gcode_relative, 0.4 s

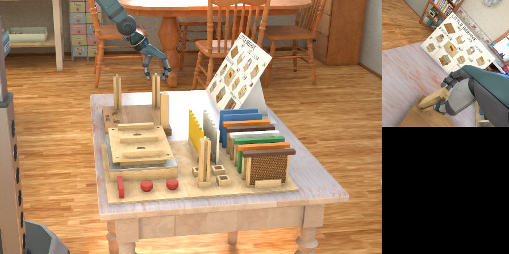R 147 -641 148, -1 1 -100, 12 -99 -1, 38, tips 15 20 125, 24 73 126, 6 73 125. Base. Camera -2029 -536 804, 92 -10 -37, -10 -99 2

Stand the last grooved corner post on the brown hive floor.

G91 G1 X-0.3 Y-6.8 Z49.1 A-0.5 B1.0 C1.0 S38.0
